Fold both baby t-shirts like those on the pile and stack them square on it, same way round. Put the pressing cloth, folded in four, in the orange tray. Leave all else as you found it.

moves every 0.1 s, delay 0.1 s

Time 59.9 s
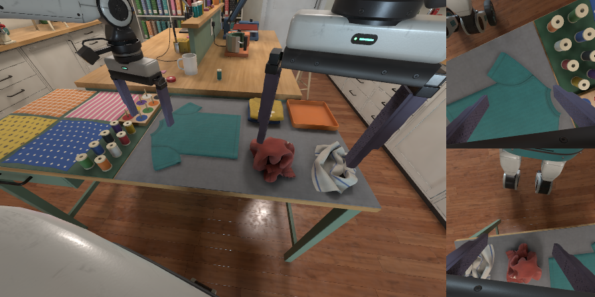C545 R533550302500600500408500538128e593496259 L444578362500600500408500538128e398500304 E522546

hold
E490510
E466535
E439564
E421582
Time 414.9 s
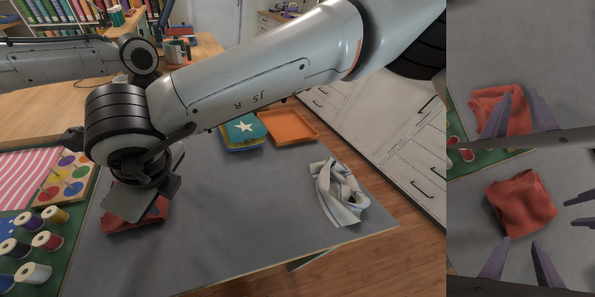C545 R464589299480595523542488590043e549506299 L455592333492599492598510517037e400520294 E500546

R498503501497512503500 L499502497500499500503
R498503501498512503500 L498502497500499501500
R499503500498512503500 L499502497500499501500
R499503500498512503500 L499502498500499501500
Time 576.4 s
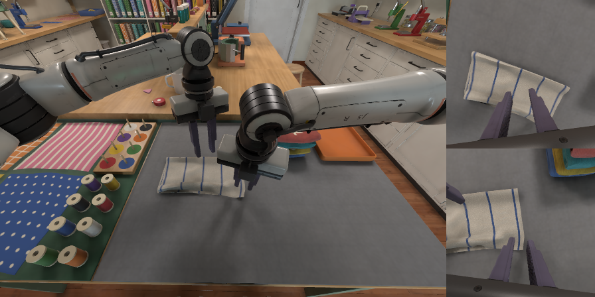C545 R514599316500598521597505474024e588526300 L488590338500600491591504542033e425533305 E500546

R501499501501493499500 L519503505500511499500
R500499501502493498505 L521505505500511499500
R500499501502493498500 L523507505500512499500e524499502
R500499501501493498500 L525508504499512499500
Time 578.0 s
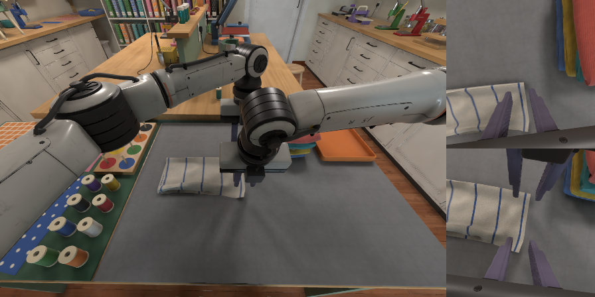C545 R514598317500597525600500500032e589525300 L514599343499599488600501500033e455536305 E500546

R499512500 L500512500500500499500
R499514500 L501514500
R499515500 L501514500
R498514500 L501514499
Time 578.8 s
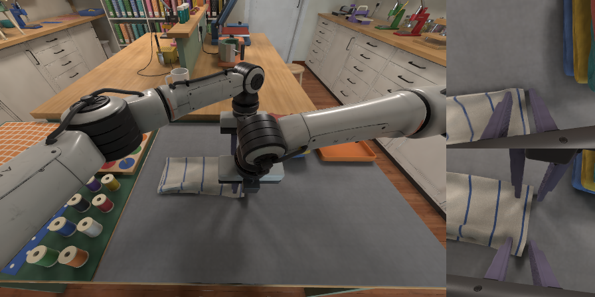C545 R513608317500597526600500500032e588530301 L514608343500599488600500500033e454542305 E500546

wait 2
R500501500 L500501500
R500502501 L500502500
R500503501 L500503499
R500503501 L500503499
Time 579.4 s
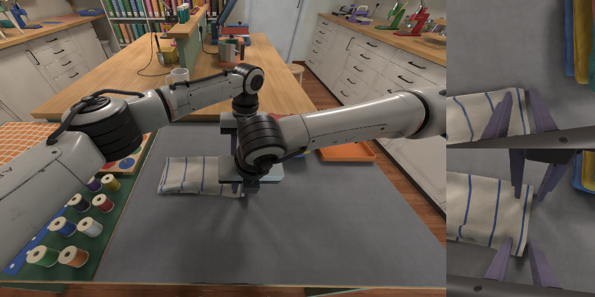C545 R513608317500597526600500500032e588531301 L514609342500599488600500500033e454542305 E500546

R500503500 L500503500
R500503500
R500504501 L500503500
R500503501500500499500
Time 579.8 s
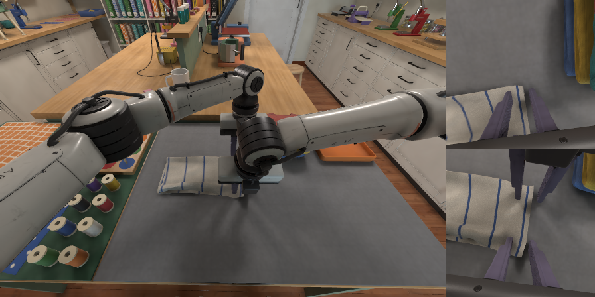C545 R513609317499596526600500500032e588531302 L514609342500599488600500500033e454542305 E500546

hold
hold
hold
R500503501500500500497 L500503500499500500496
R499503501 L499503500
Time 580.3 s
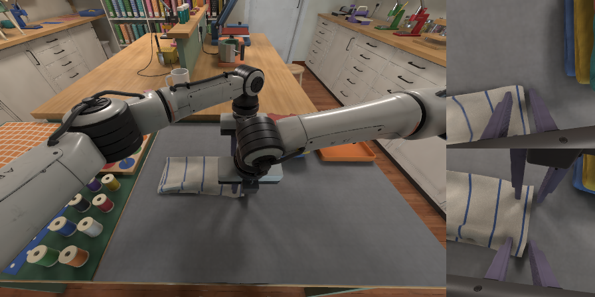C545 R513609317500596526600500500032e587531302 L514609342500599488600500500033e455542305 E500546

R498503500500500500493 L498503500500500499492
L497503500
R499503500500500499495 L497503500499500500492
R498503500 L498503500499500500500
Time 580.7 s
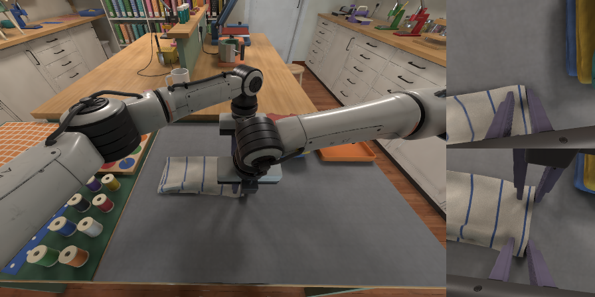C545 R512609317500596527600500500020e587531302 L513609342500599489600500500022e453542305 E500546

R498503500500500500497 L498503500500500500494
L497503500
R498504500499500500497 L497502500500500500497
R497503500 L497502500
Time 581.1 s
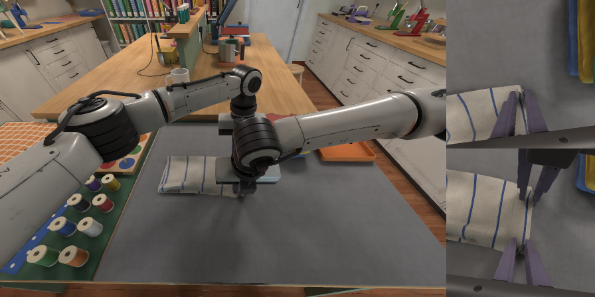C545 R512609317499596527600500500014e586531302 L513609342500599489600500500014e452543305 E500546

R498503500500500499493 L497503500499499500493
R496503500500500500493 L495503500499500500493
R496503500 L494503501
R497504500
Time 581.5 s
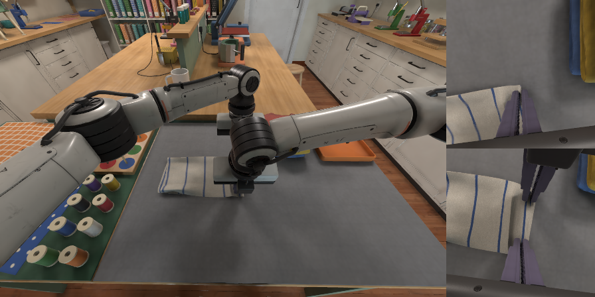C545 R510609318500596527600500500004e584531303 L511609342501599488600499499004e450543306 E500546

R498504500 L497503501500499500495
L498504500
R498503500
hold
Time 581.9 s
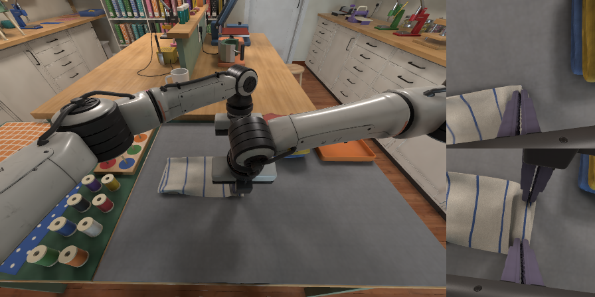C545 R510609318500596527600500500004e584531303 L511609342501599489600499500004e449543306 E500546

R499503500
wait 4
R500502500 L499503500499500501500
R501502500 L499502500
R502501500 L500501500499500501500
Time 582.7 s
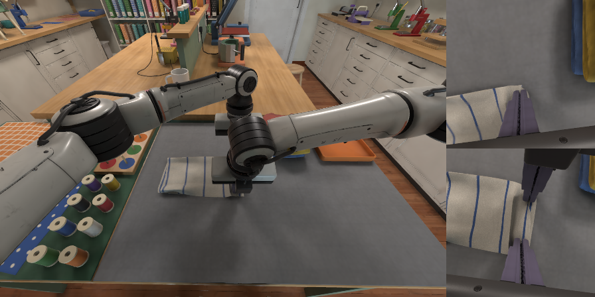C545 R510609317500596526600500500004e584531303 L511609342501599488600499500002e450543306 E500546

R502500500 L501501500
R502499500499500500495 L501500500
R502499500 L502499500500500501500
hold
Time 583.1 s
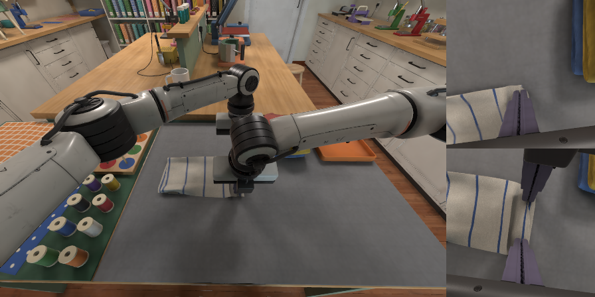C545 R511608317500597526600500500002e585531302 L511609342500599487600500500002e452542305 E500546

hold
hold
R500500500
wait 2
R502500500500500500510 L502500501500500500510
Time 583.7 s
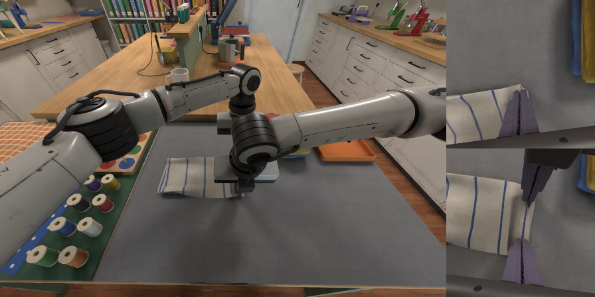C545 R511608317500597526600500500002e585531302 L512609342499599488600501500002e452542305 E500546

R504499500500500501515 L504500501500500501515
R506498499 L505499500500500502500
R506498499500500502522 L506498500500500502525
R505498500500501503500 L505497501500500502500
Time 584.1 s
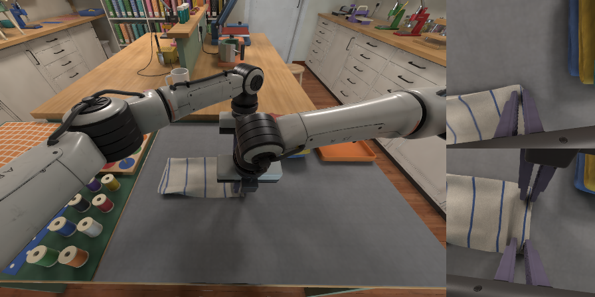C545 R513608317499597526600501500026e589531301 L513608342497599487600503500026e456542304 E500546

R504497500500501502509 L504497500500500502509
R503497500500500502500 L503497500500500502500
R501496500 L502496500
R501496500500500501500 L501496501
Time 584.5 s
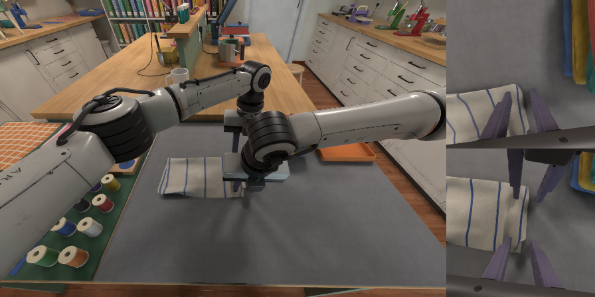C545 R515606317495596526600505500036e592531299 L515607342495599487600505500036e461540303 E500546

R500495500 L500495501
R499495500 L499494500
R499494500 L499494499
R499495500 L499495500500500501500
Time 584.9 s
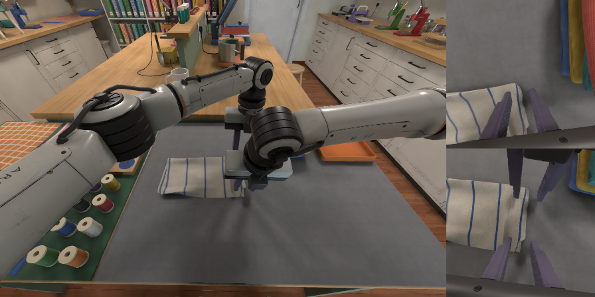C545 R514604317494596526600506500036e593530299 L515604343495599487600505500036e460539304 E500546

R499496500 L499496500
hold
hold
R500500500 L500500500
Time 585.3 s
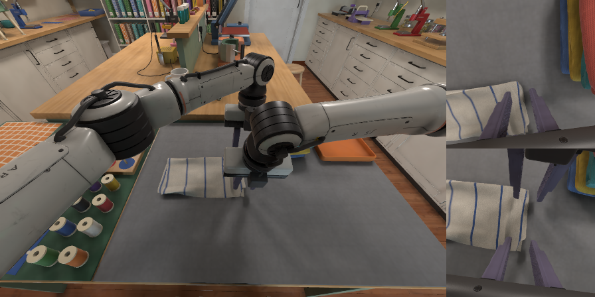C545 R514603317495596526600506500036e592529299 L515603342494599487600506500036e461539303 E500546

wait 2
R499502500 L499502500
R499504500500500501503 L498504500500500500503
R499506500 L498506500
R499506501 L498506500
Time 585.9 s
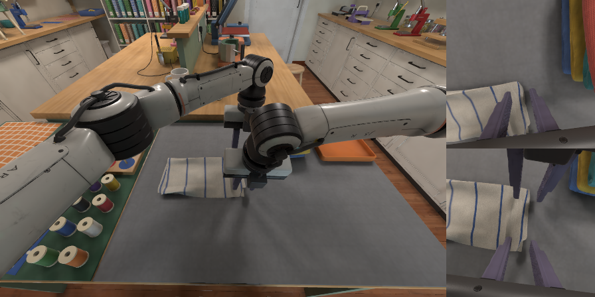C545 R514604317494596526600507500039e593530299 L514604342494599487600506500036e460540304 E500546

R498506501 L498506500501500500500
R498506501501500501500 L498506500501500500504
R499506500 L498505499
R499505500500500501500 L499504499
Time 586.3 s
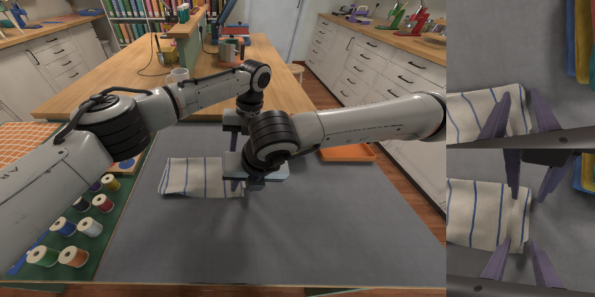C545 R513607317493596526600507500039e592532299 L513607342494599488600506500040e458541304 E500546

L499503500
hold
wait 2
R500501500 L500501500
R500502500 L500502499
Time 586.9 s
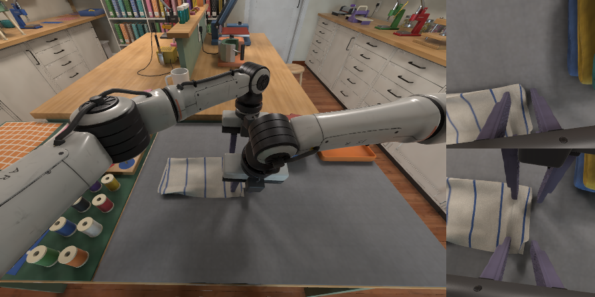C545 R513607317492596526600508500039e592532299 L513608342494599488600506500040e458541304 E500546

R500503501 L500504499
R500503501 L500504500
R500503501 L500504500
R500503501 L500504500
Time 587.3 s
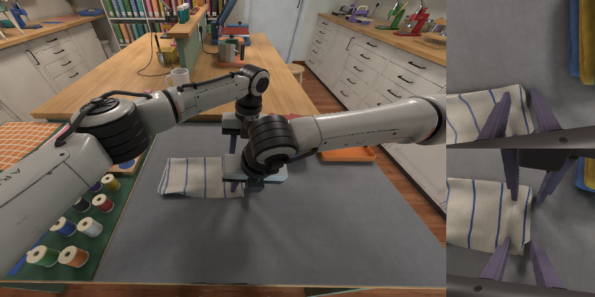C545 R513608318492596526600508500039e592533300 L513609342494599488600506500039e458542304 E500546

R500504501
hold
hold
hold
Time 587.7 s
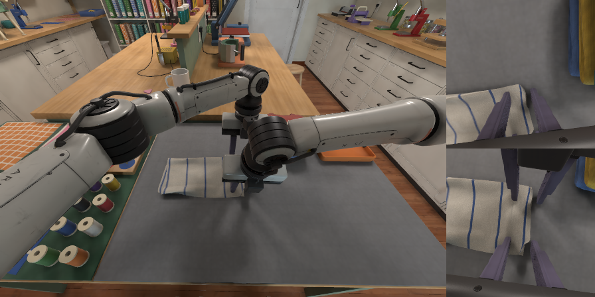C545 R513609318493596526600507500039e592533300 L513609342494599488600506500039e457542305 E500546

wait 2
R499504501500500501496 L499505500500500501496
R498503501 L498504500
R497503501500500501491 L497504500499500501492
L496504500
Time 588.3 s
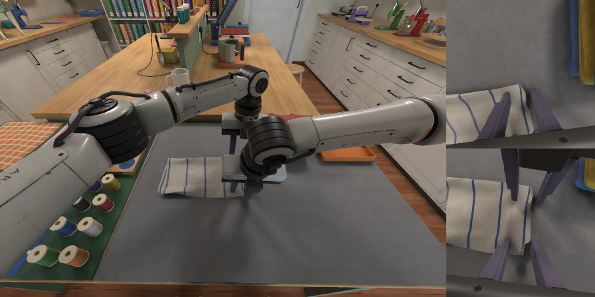C545 R513609318493596526600507500033e591533300 L513609342495599489600505500040e457542305 E500546

R495503501500500501495 L496504499499500502487
R494503501 L494504499500500502500
R494503500500499502493 L493504500500500502495
R494502500 L492504500
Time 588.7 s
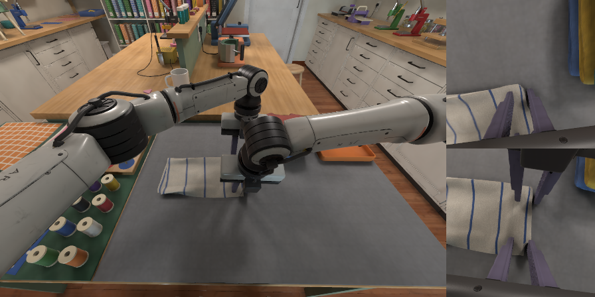C545 R512609318494596526600507500021e590533301 L513609342495599489600505500024e455543305 E500546

R495503500500500501496 L493504500499500502492
R494503500500500501500 L492505500
R495503500500499501494 L493504500499500502496
R496503500 L493505500
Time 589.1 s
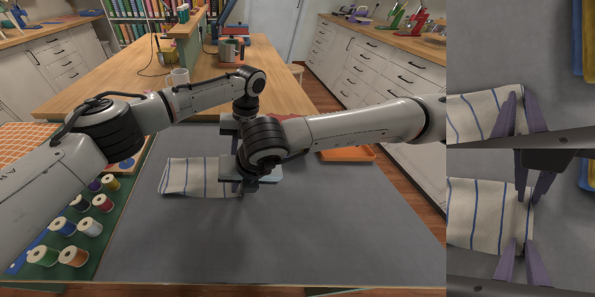C545 R510609318493596527600507500013e589533301 L511609342495599489600505499015e454543305 E500546

R496503500499500501494 L494505500500499501493
R495503500499500501494 L492505500500499501493
R495504500 L493505502
L495504502
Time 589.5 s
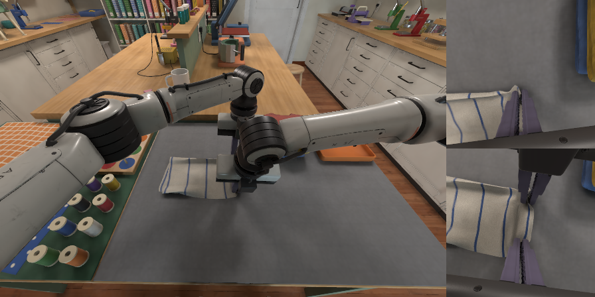C545 R509609318492596527600508500005e588534302 L510609342494599489600506500006e453543305 E500546

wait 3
R499503499
hold
hold
R498501499499500500500 L495501502500500502500
R497499498 L493499503500499503500
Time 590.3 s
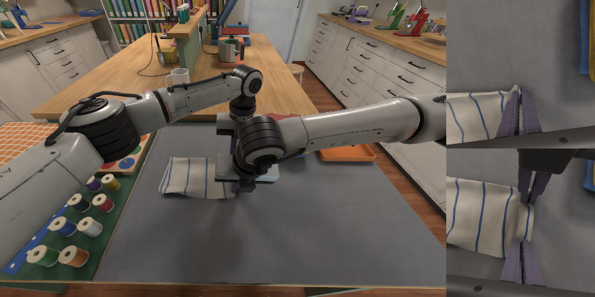C545 R509609318492596527600508500005e588534302 L509609342494599488600506500006e453543305 E500546

R495496498499500500495 L493496503
R494493499499500501500 L493492502500500502500
R492490500500500502500 L492490501500501502495
R491489500 L491489500500500502500
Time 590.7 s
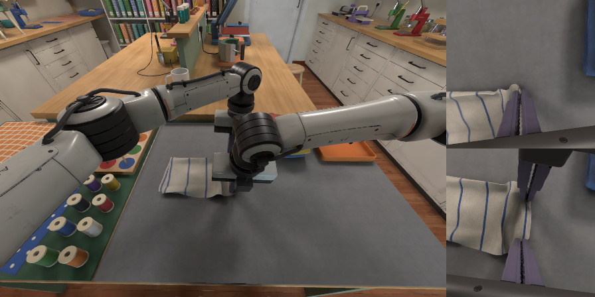C545 R506606317492596525600509500002e587532302 L506606343491599488600510500005e452541305 E500546

R489488500500500501500 L489488500
R488488500500500501500 L489488501
R489488500 L489488500
R488488500 L488488500
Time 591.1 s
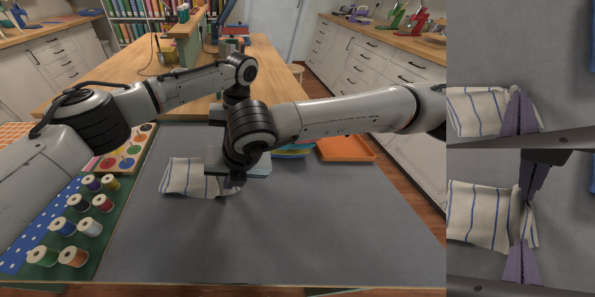C545 R502601317490596525599510500002e583530303 L501601343489599488599511501002e448538306 E500546

R487488500 L487488500
R487488500500500499500 L487487500
R487487501 L487487500500500499500
R486488501500500499500 L487488500500500498500
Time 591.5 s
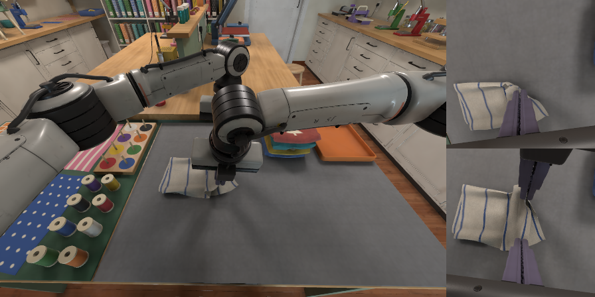C545 R496596317491596525600509500002e576527304 L496596343490599488599511500002e442536306 E500546

R486490500500500498500 L486490500499500498500
R486491500500500498500 L486491500499500498500
R486492501500500498500 L486492500
R486495501 L486495501500500499500
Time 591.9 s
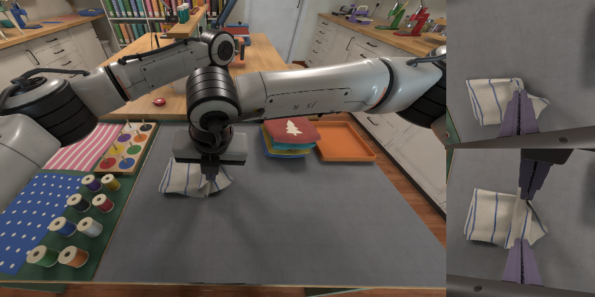C545 R490591318494597525600507500002e568524305 L490591343493599488600507500002e434535306 E500546

R486499500500500499500 L486499501500500498500
R485502500500500499500 L485502500500500498500
R485504500501500498500e489501501 L485504500500500498500e482500497
R485506501501500498500e480500500 L485506500500500498500
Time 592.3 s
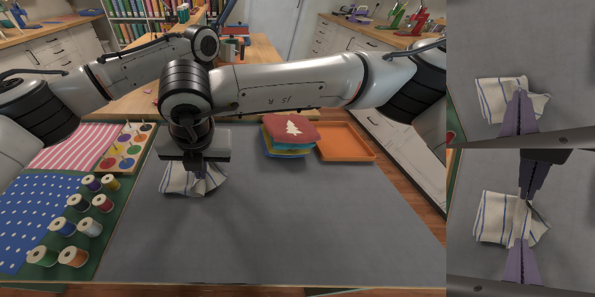C545 R484591318496597525600504500002e560524305 L483591343495599488600505500002e427535305 E500546

R485508501500500498500e478499499 L485507500500500498500
R484509500500500498500e480502499 L485509501500500498500
R485509500 L485510501
R486509500500500499500 L486509500500500499500
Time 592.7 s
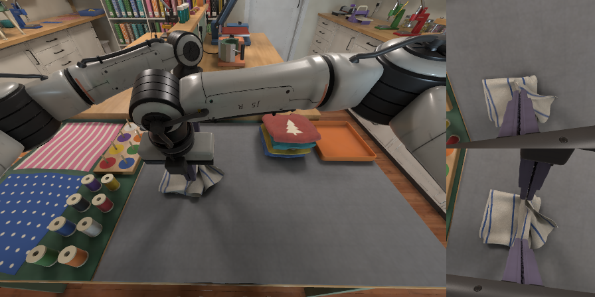C545 R477594318499597526600501500002e552524305 L477594343498599488600502500002e420537304 E500546

R487510500 L486509500500500499500
R487510500500500499500 L486510500500500499500
R487511500 L487511500500500499500
R487511500 L487511500500500499500
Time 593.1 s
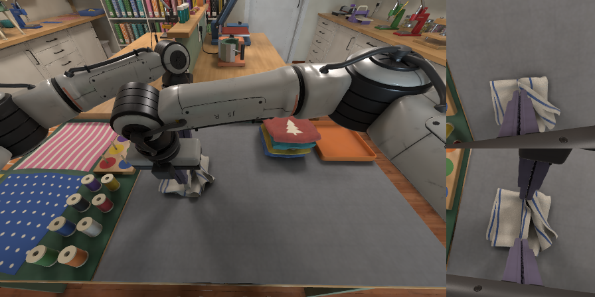C545 R471598318501597525600499500002e544527304 L471598343500599488600500500002e414540302 E500546

R488511500 L488511500
R489511500500500499500 L490511500
R491510500 L491510500
R492508500 L492509500500500499500
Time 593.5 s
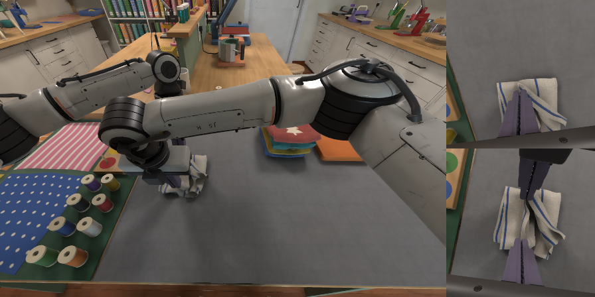C545 R466603318502597525600498500002e539530303 L466603343500599488600500500002e410543300 E500546

R494507500 L494507500
R495506500 L495505500
hold
L499502500
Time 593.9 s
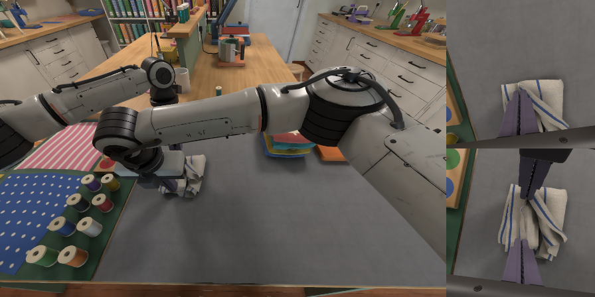C545 R463606318502597525600498500002e537531303 L463606343501599488600499500002e408544299 E500546

hold
hold
R500499500500500501500
R499498500500500502500
R499498500500500503500 L500501500
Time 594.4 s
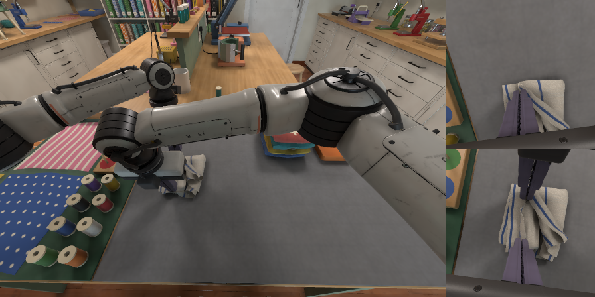C545 R463606318501597525600500500002e538531303 L463606343501599488600499500002e408544299 E500546

R498498500500500503500 L499501500
R497498500500500504500
R497498499500500504500 L499501499
R497499499500500504500
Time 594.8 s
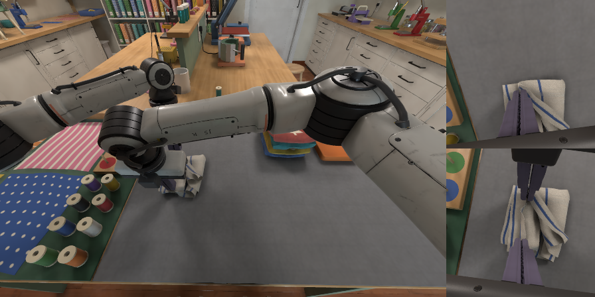C545 R462605318495597526600505500002e540531304 L463606343501599488600499500002e408544299 E500546

R496500500500500504500 L499500500
R495500500500499504500
R495500500500500504500
R494501500 L498501500
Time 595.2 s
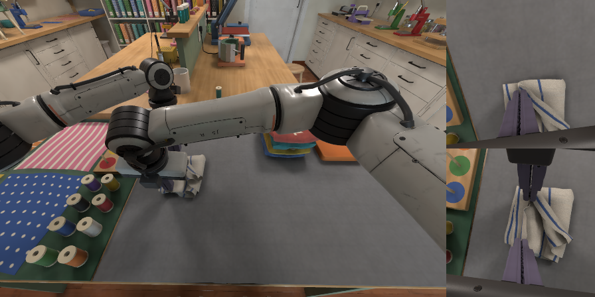C545 R460605318490596526599511500002e542532304 L462606343501599488600499500002e407544299 E500546

R492502499
R492503498
R494503499
R496502500
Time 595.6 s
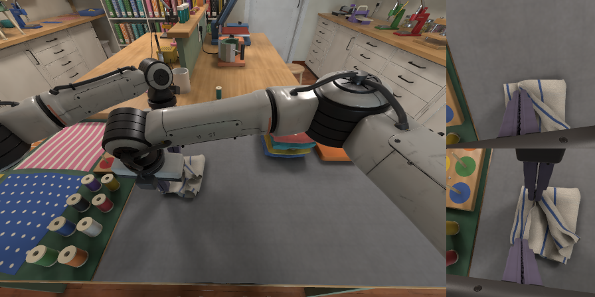C545 R457605317489596526599512500002e540533304 L462606343501599488600499500002e407544299 E500546

hold
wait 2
R500500500500500500510
R500499500500500500513
hold
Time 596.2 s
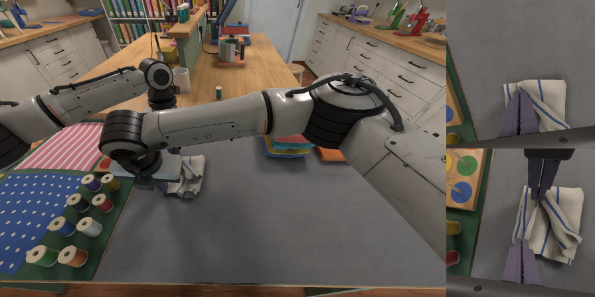C545 R457606317489596526599512500002e539533304 L462606343501599488600499500002e407544299 E500546

R500499500500500500520
R500499500
R500498500
hold
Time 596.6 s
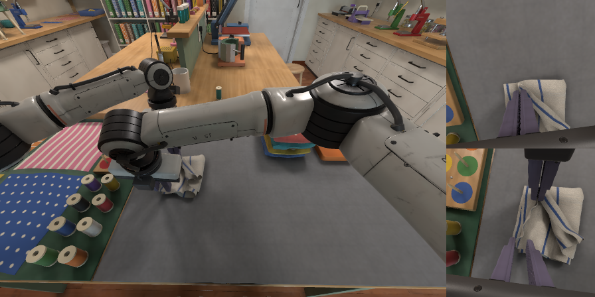C545 R457605317489596526599512500022e539532304 L462606343501599488600499500002e407544299 E500546

hold
hold
R495500500500500502500
R490500501500500503500
R488499501500499504500
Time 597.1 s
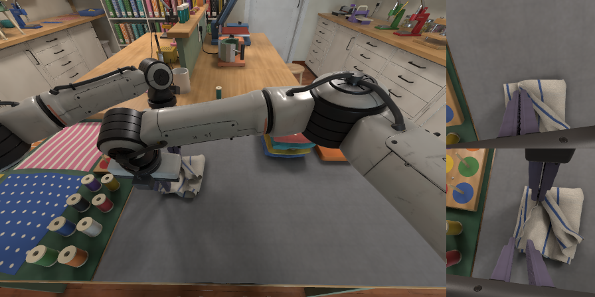C545 R455605317487596526599514500022e539533304 L462606343501599488600499500002e407544299 E500546

R489496500500499505500
R495487500500500504500
R500479500
R503480500501498499500
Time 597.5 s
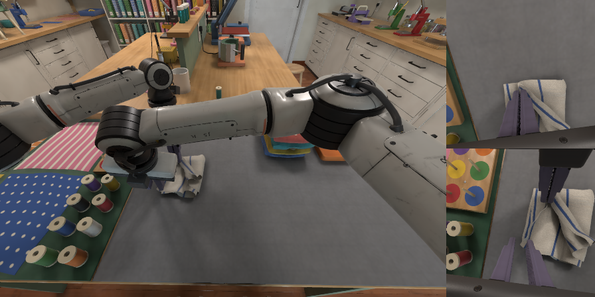C545 R452601317481595526598519500022e540531304 L462606343501599488600499500002e407544299 E500546

R504485500501495497503
R507488500501493497500
R511490500501493496504
R513492499501492496500
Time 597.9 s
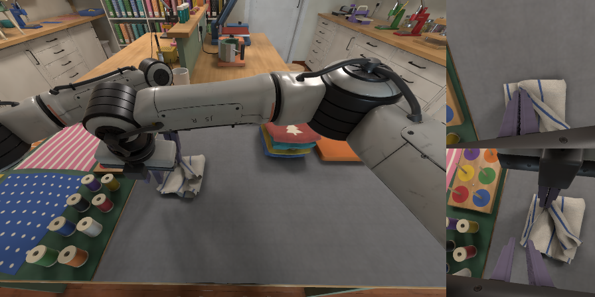C545 R455594317483595526598515508026e542527304 L462606343501599488600499500002e407544299 E500546

R514493499501492496500
R517494500501492496500
R518494500501492496503
R518495500501492496500
